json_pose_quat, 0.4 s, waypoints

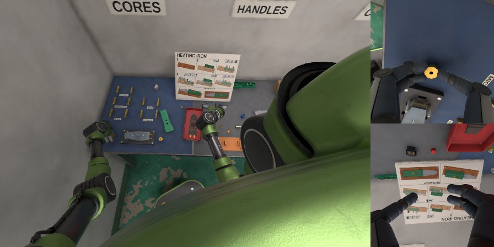R 477 -430 150, 72 -39 -57, 46 89 -3, 53, tips 0 -36 133, 12 35 134, -12 35 134. L 641 193 11, -1 1 -100, 96 -29 -1, 16, tips 0 17 130, 12 -17 131, -12 -16 131. Base. Head -28 63. Camera 89 -30 945, 39 -21 -89, -48 -88 0
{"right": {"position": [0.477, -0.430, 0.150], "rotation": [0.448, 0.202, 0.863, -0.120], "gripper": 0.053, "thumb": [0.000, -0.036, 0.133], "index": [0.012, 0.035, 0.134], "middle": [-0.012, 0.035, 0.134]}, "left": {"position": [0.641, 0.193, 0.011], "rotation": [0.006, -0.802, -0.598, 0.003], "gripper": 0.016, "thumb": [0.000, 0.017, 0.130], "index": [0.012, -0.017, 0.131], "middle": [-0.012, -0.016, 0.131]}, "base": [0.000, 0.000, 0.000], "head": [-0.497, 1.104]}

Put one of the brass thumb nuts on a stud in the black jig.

{"right": {"position": [0.476, -0.430, 0.150], "index": [0.012, 0.034, 0.134], "middle": [-0.012, 0.035, 0.133]}, "left": {"gripper": 0.000, "thumb": [0.000, 0.010, 0.125], "index": [0.012, -0.010, 0.128], "middle": [-0.012, -0.009, 0.127]}}
